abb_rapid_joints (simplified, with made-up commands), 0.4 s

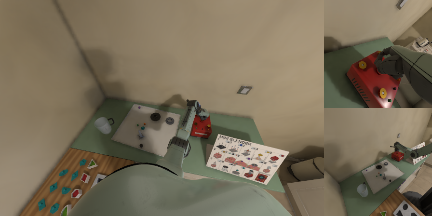R joints 52 36 59 -31 -74 57, 434 -607 146, 0 0 -100, -29 -96 0, 0, tips 42 93 114, 35 129 146, 7 48 77, -13 45 71. Torso joints 826. Base. Head -29 49. Camera 97 -35 953, 57 -31 -76, -48 -88 0
MoveAbsJ [52.5,35.7,59.3,-30.7,-73.7,57.5], v10, fine, tool0;
g_MoveTo 0.0;
Set_thumb [41.7,93.1,113.7];
Set_index [34.8,129.1,146.0];
Set_middle [6.9,48.4,77.4];
Set_ring [-13.1,45.1,70.9];
Set_torso [825.6];
Set_base [0.0,0.0,0.0];
Set_head [-28.6,49.3];

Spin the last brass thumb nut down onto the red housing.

MoveAbsJ [55.7,37.5,56.5,-29.8,-70.9,54.9], v100, fine, tool0;
Set_thumb [41.7,93.1,113.6];
Set_index [37.7,132.1,145.0];
Set_middle [6.9,48.4,77.0];
Set_ring [-13.2,45.5,70.7];
Set_base [0.2,0.0,0.0];
